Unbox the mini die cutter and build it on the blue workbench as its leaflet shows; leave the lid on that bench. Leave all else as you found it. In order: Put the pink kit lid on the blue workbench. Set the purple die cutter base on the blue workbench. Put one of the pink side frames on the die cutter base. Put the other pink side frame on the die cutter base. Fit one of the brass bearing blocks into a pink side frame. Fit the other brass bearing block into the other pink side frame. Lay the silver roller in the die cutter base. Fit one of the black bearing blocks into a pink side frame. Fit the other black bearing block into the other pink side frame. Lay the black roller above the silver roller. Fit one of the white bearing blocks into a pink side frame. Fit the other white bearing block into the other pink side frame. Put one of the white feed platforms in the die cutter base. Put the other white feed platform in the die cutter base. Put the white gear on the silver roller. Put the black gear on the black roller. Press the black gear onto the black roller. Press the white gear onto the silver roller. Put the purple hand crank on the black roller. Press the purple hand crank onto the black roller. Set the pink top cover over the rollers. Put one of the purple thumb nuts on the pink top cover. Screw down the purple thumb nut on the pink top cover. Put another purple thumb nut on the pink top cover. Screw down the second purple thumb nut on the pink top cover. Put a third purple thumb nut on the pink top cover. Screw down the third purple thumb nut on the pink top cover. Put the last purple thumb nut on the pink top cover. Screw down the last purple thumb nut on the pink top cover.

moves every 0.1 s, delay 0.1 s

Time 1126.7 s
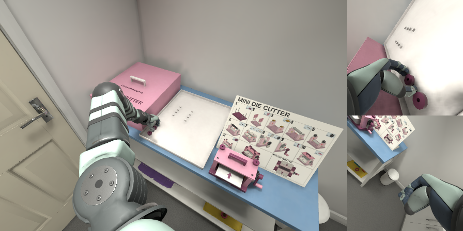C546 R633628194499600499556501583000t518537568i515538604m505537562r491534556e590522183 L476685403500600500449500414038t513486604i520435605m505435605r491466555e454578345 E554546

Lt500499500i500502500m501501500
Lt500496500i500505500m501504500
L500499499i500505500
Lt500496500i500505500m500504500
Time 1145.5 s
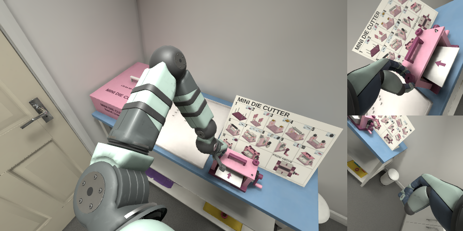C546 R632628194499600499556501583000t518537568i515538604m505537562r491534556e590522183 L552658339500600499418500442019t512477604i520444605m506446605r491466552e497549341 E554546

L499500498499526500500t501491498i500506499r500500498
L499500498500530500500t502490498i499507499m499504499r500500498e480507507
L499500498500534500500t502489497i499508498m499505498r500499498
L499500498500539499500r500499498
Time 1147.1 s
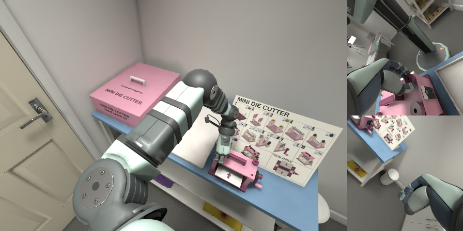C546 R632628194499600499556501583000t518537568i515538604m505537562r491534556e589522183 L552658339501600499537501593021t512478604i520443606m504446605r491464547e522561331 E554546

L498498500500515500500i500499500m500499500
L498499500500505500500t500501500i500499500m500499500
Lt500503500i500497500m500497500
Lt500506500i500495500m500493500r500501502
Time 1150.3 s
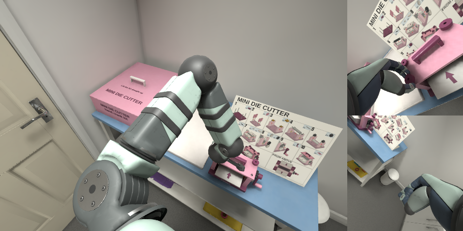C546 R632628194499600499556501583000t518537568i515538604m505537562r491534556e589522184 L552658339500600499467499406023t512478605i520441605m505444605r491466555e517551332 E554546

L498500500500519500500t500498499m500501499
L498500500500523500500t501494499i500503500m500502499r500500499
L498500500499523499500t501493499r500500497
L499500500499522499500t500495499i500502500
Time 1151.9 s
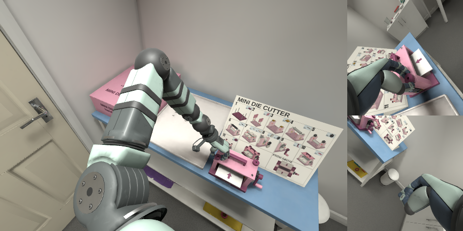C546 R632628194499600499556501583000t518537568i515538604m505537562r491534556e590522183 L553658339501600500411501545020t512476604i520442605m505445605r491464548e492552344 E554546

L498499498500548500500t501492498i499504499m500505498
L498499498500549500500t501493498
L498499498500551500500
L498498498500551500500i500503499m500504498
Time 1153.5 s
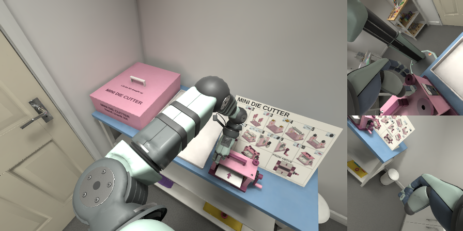C546 R632628194499600499556501583000t518537568i515538604m505537562r491534556e589522183 L552658339501600499548501588034t512484604i520437605m505437605r491465551e525562329 E554546

L498500501500456500500r500501504
L497500501500446500500e456489528
L497500500499445499500
L498500499499445499500
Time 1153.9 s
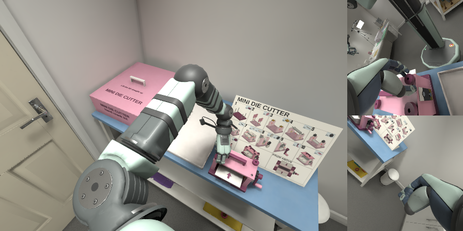C546 R632628194499600499556501583000t518537568i515538604m505537562r491534556e589522183 L552658339501600499478501597034t512484604i520437605m505437605r491466555e508557339 E554546

L499500499500446500500
L500500499500447500500
L500500499500448500500
L499500500500450500500
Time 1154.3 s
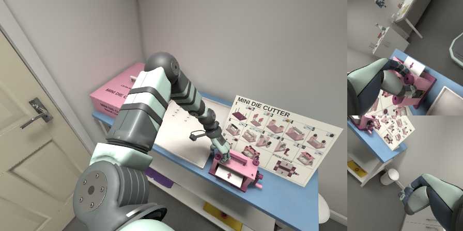C546 R632628194499600499556501583000t518537568i515538604m505537562r491534556e590522183 L552658339500600499415501552034t512484604i520437605m505437605r491466555e492553344 E554546

L499500500500452500500
L499499500500453500500
L500499500500455500500
L500500500500460500500e509499498
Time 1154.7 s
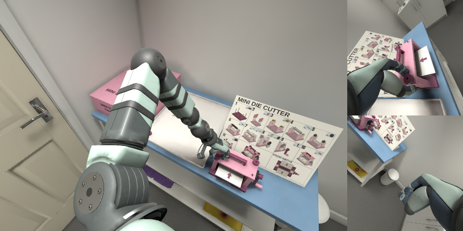C546 R632628194499600499556501583000t518537568i515538604m505537562r491534556e590522183 L552658339500600498401500485034t512484604i520437605m505437605r491466555e488551344 E554546

L500500500501465500500
L499499500501469500500
L499499500500473500500
L500499500500475500500
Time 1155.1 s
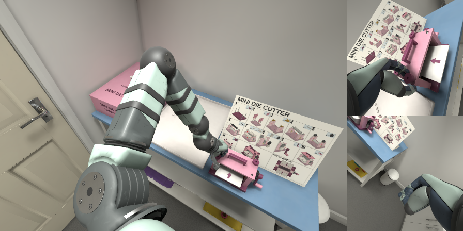C546 R632628194499600499556501583000t518537568i515538604m505537562r491534556e590522183 L552658339500600499419500442034t512484604i520437605m505437605r491466555e496550342 E554546

L500499500500476500500t501498500i500501500m500502500
L499499500500477500500t501495500i500504500m500505500
L499499500500476500500
L499499500500475500500t500496500i500504500m500505500
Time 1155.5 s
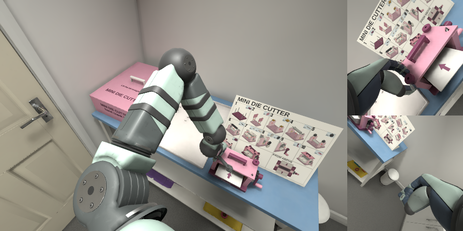C546 R632628194499600499556501583000t518537568i515538604m505537562r491534556e589522183 L552658339500600499443499418027t513481604i520440605m505441605r491466555e508549337 E554546

L499499500500475500500t500496500i500504500m500505500
L498499500500481500500t500496500i500504500m500505500e519506490
L498499500500490500500t500496500i500505500m500505500
L498500500500506500500t500498500i500501500m500502499
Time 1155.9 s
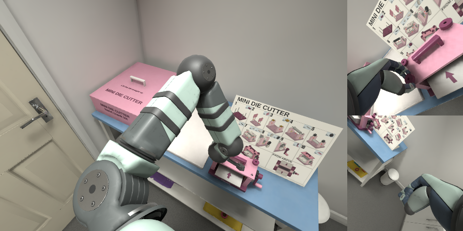C546 R632628194499600499556501583000t518537568i515538604m505537562r491534556e589522184 L552658339500600498467499406021t513478605i520443606m505445606r491466555e516551333 E554546

L498500500500519500500t501493498i499503499m500503498r500500499
L498500500500523500500t501488496i499505498m500505497r500500497
L499500500500523499500t501488496i499506498
L499500500500522499500t500488497i499508498m500506498
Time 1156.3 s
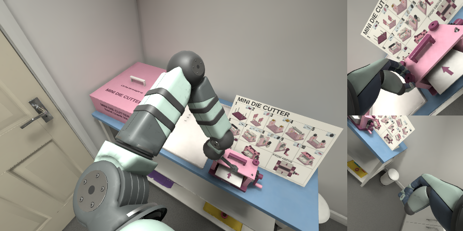C546 R632628194499600499556501583000t518537568i515538604m505537562r491534556e590522183 L552658339500600499440499420019t513476604i520443605m505446605r491466553e507550338 E554546

L499500499500522500500r500500498
L499500499500522500500r500500498
L499500499500522500500r500500498e473505511
L499500499500524500500
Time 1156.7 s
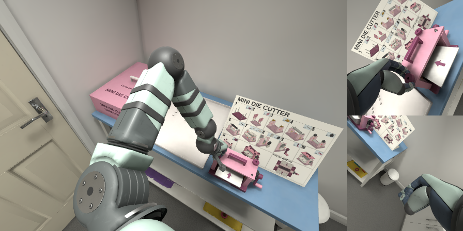C546 R632628194499600499556501583000t518537568i515538604m505537562r491534556e590522183 L552658339500600499418500442019t513476604i520443605m505446605r491466551e495550342 E554546

L499500499500526500500r500499498
L499500499500530499500
L499500499500534499500
L499500499500539500500r500499498
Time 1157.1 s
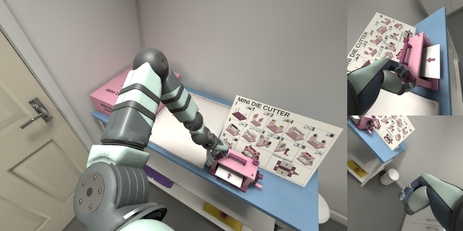C546 R632628194499600499556501583000t518537568i515538604m505537562r491534556e590522183 L552658339501600499402500482019t512476604i520443605m505446605r491465549e487552345 E554546

L499500499500542500500
L498500498501544500500
L498499498501546500500
L498499499500547500500
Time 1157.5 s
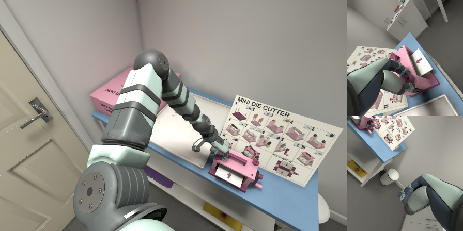C546 R632628194499600499556501583000t518537568i515538604m505537562r491534556e590522183 L552658339501600500411501545019t512476604i520443605m505446605r491464547e491552344 E554546

L498499499500548500500
L498499499500550500500
L498499499500551500500
L498498499500551500500
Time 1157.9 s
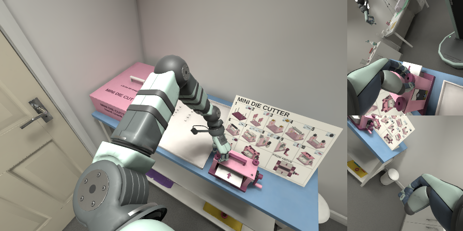C546 R632628194499600499556501583000t518537568i515538604m505537562r491534556e589522183 L552659339501600499465501594019t512476604i520443605m505446605r491464547e506557340 E554546

L498498500501551500500t501492498i499506499m500505499
L498498500501551500500t500497499i500502499m500502499
L498498500501548501500t500501500i500500499m500500499
L498498500500532501500i500499500
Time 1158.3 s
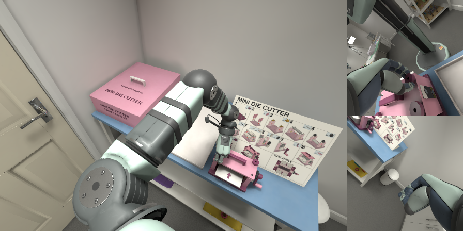C546 R632628194499600499556501583000t518537568i515538604m505537562r491534556e589522183 L552659339501600499538501593021t512477604i520442605m504445606r491464547e522561331 E554546

L498498500500515500500t500501500m500499500
L497498501500505499500t500501500i500499500
Lt500503500i500498500m500497500
Lt500506500i500495500m500493499r500501502
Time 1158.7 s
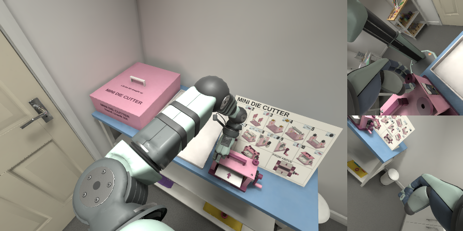C546 R632628194499600499556501583000t518537568i515538604m505537562r491534556e589522183 L552658339501600498550501586026t512479604i520440605m504441606r491464547e526562329 E554546

L499500500i500496500m501493499r500501504
Li500498500m501496500r500502505
L499500499500496500500r500501505
L498500498500477500500m500501500r500501504
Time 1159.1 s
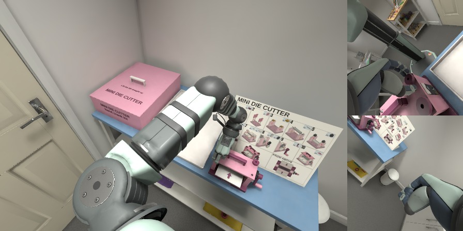C546 R632628194499600499556501583000t518537568i515538604m505537562r491534556e589522183 L552658339501600499548501587034t512483604i520437605m505436605r491466552e525562329 E554546

L498500498500456500500r500500503
L497500499499446500500m500501500e456490528
L497500500499445500500
L498500500500445500500
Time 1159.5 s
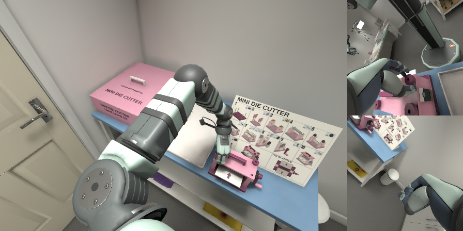C546 R632628194499600499556501583000t518537568i515538604m505537562r491534556e590522183 L552659339501600499478501597034t512484604i520437605m505437605r491466555e509557339 E554546

L499500499500446500500
L500500499500447500500
L500500499500448500500e464496509
L500500499500450499500
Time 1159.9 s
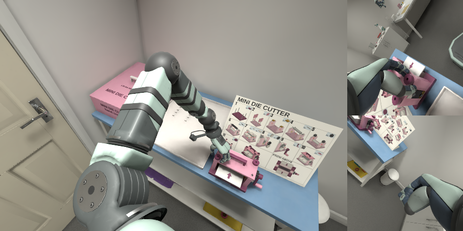C546 R632628194499600499556501583000t518537568i515538604m505537562r491534556e590522183 L552659339500600499415500552034t512484604i520437605m505437605r491466555e492553344 E554546

L499500500500452499500
L499500501500453500500
L500499501500455500500
L500499500500460500500
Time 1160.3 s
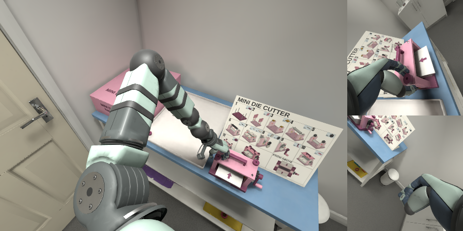C546 R632628194499600499556501583000t518537568i515538604m505537562r491534556e590522183 L552659339500600498401500485034t512484604i520437605m505438605r491466555e487553345 E554546

L500499500500465500500
L499499500500469500500
L499499500500472501500
L499500500500475501500e528499491
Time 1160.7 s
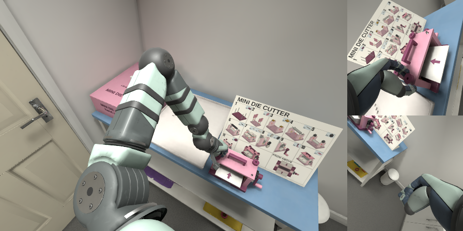C546 R632628194499600499556501583000t518537568i515538604m505537562r491534556e590522183 L552659339500600498419499442034t512484604i520437605m505438605r491466555e495551342 E554546

L499499500501477500500t500499500i500502500m500502500
L499499500501477500500t500495500i500505500m500505500
L499499500500476500500i500505500m500505500
L499499501500474500500i500505500m500505500
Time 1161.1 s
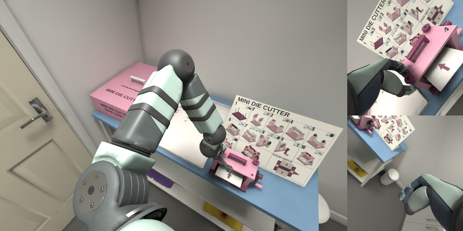C546 R632628194499600499556501583000t518537568i515538604m505537562r491534556e590522183 L552658339500600499443499418027t512480604i520441605m505441605r491466555e508550338 E554546

L499499500500474500500t500496500i500505500m500505500
L499499500500481500500t500496500i500505500m500505500
L498500500500491500500i500501500m500505500
L498500500500506500500i500502499m500502499
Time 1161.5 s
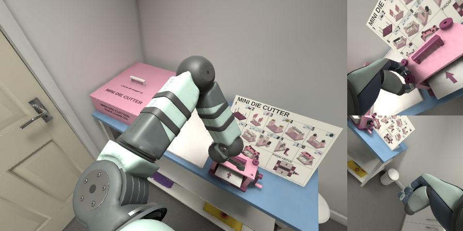C546 R632628194499600499556501583000t518537568i515538604m505537562r491534556e589522184 L552658339500600499467499406021t512478605i520444606m505445606r491466555e516552333 E554546

L498500500500519500500t502493498i499504499m500503498r500500499
L498500500500524500500t502488497i499507498m500505497r500500497
L498500500500523499500
L499500499500522499500t500488497i499509498m500506498
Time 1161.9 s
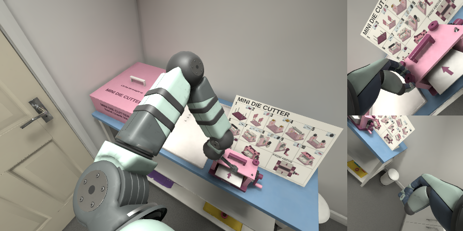C546 R632628194499600499556501583000t518537568i515538604m505537562r491534556e590522183 L552658339500600499440499420019t513477604i520444605m505446605r491466553e507550338 E554546

L499500499500521500500r500500498e470503514
L499500499500522500500r500500498
L498500499500523500500r500500498
L498500498500524500500
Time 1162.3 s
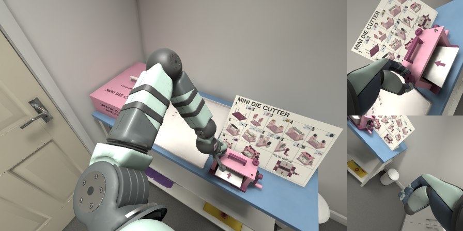C546 R632628194499600499556501583000t518537568i515538604m505537562r491534556e590522183 L552658339500600499418500443019t512477604i520444606m505446605r491466551e494551343 E554546

L499500498500526500500r500499498
L499500498500530500500
L498500498500534500500
L498500498500539500500r500499498
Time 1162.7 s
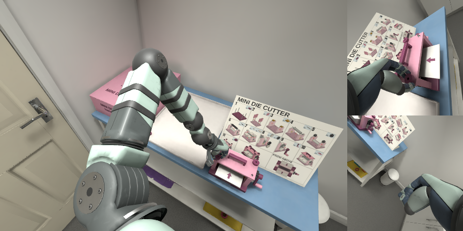C546 R632628194499600499556501583000t518537568i515538604m505537562r491534556e590522183 L552658339500600499402500482019t512476604i520444606m505446605r491465549e487552345 E554546

L498500498500543500500
L498500498500545500500
L498500499500545500500
L498500499500546500500
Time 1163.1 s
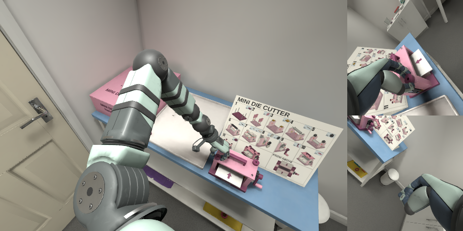C546 R632628194499600499556501583000t518537568i515538604m505537562r491534556e590522183 L552658339501600499411501545019t511477604i520444606m505446605r491465547e490553344 E554546

L498499499501548500500
L498499499501550500500
L498499499501551501500
L498499499501551501500t503488497r500499500
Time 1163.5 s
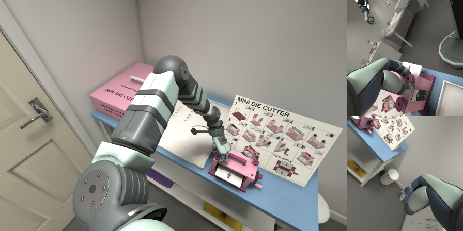C546 R632628194499600499556501583000t518537568i515538604m505537562r491534556e589522183 L552659339501600499464501593019t511476604i520444606m505446605r491465547e505556340 E554546

L498498499500551500500t502491498i499506498m500505498
L498498499500551500500t501497499i500502499m500502499r500500499
L498498500501548500500t499500500i500499500m500499500r500501500
L498498500501533500500
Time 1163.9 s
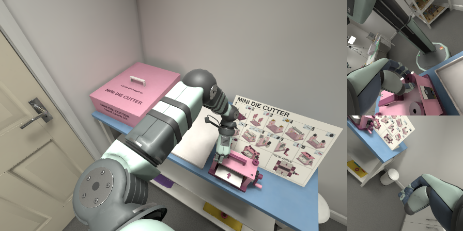C546 R632628194499600499556501583000t518537568i515538604m505537562r491534556e589522183 L552659339501600499538501593021t512478604i520443606m505445606r491464547e522561331 E554546

L499498500500515500500t500501500i500499500m500499500
L498499500500505500500m500499500
L498499500500501500500t500503500i500497500m500497500
Lt500506500i500494500m500493500r500501503
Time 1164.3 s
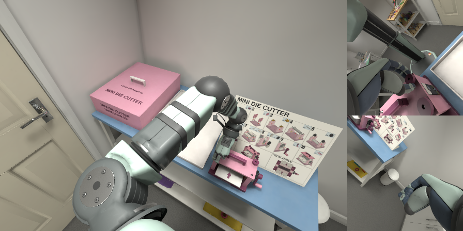C546 R632628194499600499556501583000t518537568i515538604m505537562r491534556e589522183 L552659339501600499551501586024t511479604i520442606m505443606r491465547e526562328 E554546

Lt501505500i500495500m500493499r500501504
Lm500496500r500502505
L499500500500496500500m500499500r500501505
L498500500500477500500r500500504
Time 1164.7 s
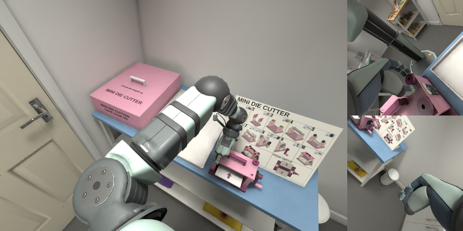C546 R632628194499600499556501583000t518537568i515538604m505537562r491534556e589522183 L552659339501600499548501587035t512484604i520437606m505437605r491467552e525562329 E554546

L497501500500457500500
L497500500499448500500r500500502e456491528
L497500500499446499500t500498500i499503500m500502500r500500501
L498500499500446499500t500495500i499506500m500505500
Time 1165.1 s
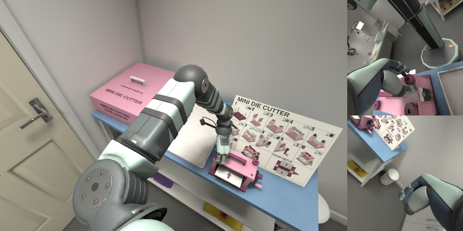C546 R632628194499600499556501583000t518537568i515538604m505537562r491534556e589522183 L552659339501600499479501598034t512484604i520437606m505437605r491467555e508558339 E554546

L499500499500447500500i500506500m500505500
L500500499499448500500t500495500i500507500m500506500
L500500499499452500500t500496500i500507500m500506500
L499499500500468500500t500496500i500507500m500506500
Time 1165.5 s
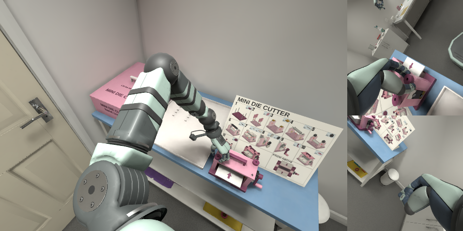C546 R632628194499600499556501583000t518537568i515538604m505537562r491534556e590522183 L552659339500600498417501556022t512478605i520445606m505443606r491466555e492554345 E554546

Lt500499500i500502499m500502499
L499500501501516500500t501495499i499503499m500504498
L499500501501539500500t502490497i499505498m500506497r500500498
L499499501501551500500t501487496i499507498m499507497
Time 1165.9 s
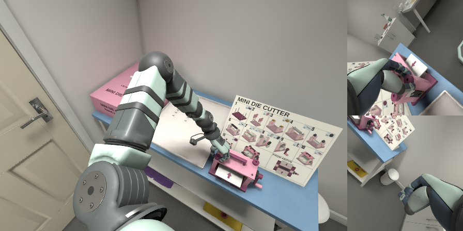C546 R632628194499600499556501583000t518537568i515538604m505537562r491534556e590522183 L552659339500600499427501568020t514477604i520446606m506444606r491466555e495554344 E554546

L500499501500554500500r500500497
L500498500500555499500i499509497m500508497
L500498500501555499500t499492498i499507498m500506498
L500498500501554500500t499497500i500502500m500502500r500500501
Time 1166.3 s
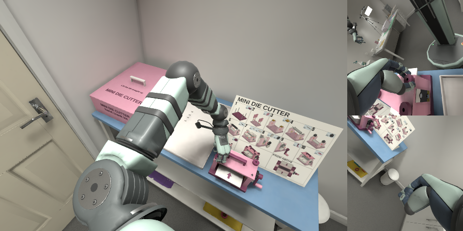C546 R632628194499600499556501583000t518537568i515538604m505537562r491534556e590522183 L552659339501600499498501600018t514476604i521446606m505444605r491466552e513559337 E554546

L500497500501551500500t499500500i500499500m500499500
L500497499500535500500t500501500i500499500
L500498499i500499500m500499500
L498500499500483500500t499500500i499500500m500498500
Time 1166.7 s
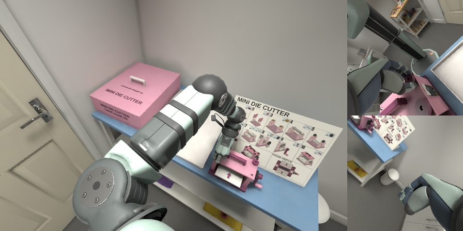C546 R632628194499600499556501583000t518537568i515538604m505537562r491534556e589522183 L552659339501600498547501588023t515479605i521444606m505443605r491466553e524562329 E554546

L497501500500458500500t499502500i499497500m500496500
L497500500500448500500t498506500i499492499m500494500r500500501
L498500500500446499500i500493499e454490525
L499500499499446499500t499504500r500500502
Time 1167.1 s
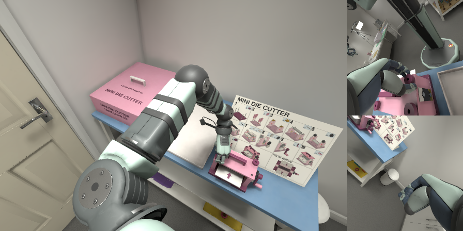C546 R632628194499600499556501583000t518537568i515538604m505537562r491534556e589522183 L552659339501600499480501598033t514483605i520438605m505438606r491466554e509557339 E554546

L499500499499446500500t499501500i500499500
L499500499500447500500
L499500499500449500500i500501500
L499500500500451500500
